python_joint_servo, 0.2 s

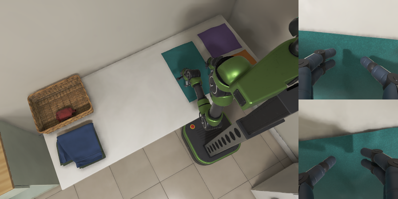R joints -35 -10 100 -26 -59 -136, 406 -45 47, -1 0 -100, -100 3 1, 46, tips 0 -32 146, 12 31 147, -12 31 147. L joints -12 -18 106 -11 -50 -163, 406 170 47, -1 1 -100, 100 2 -1, 45, tips 0 32 146, 12 -31 147, -12 -31 147. Torso joints 744. Base. Camera -170 678 1560, 34 -12 -93, -41 -91 -3
right.servo_j([-0.607, -0.180, 1.747, -0.458, -1.033, -2.375])
right.gripper.move(0.046)
right.move_thumb(0.000, -0.032, 0.146)
right.move_index(0.012, 0.031, 0.147)
right.move_middle(-0.012, 0.031, 0.147)
left.servo_j([-0.206, -0.310, 1.855, -0.193, -0.880, -2.844])
left.gripper.move(0.045)
left.move_thumb(0.000, 0.032, 0.146)
left.move_index(0.012, -0.031, 0.147)
left.move_middle(-0.012, -0.031, 0.147)
torso.move(0.744)
base.move(0.000, 0.000, 0.000)

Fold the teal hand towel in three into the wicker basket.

right.servo_j([-0.603, -0.170, 1.679, -0.457, -0.975, -2.367])
left.servo_j([-0.201, -0.303, 1.790, -0.196, -0.830, -2.828])
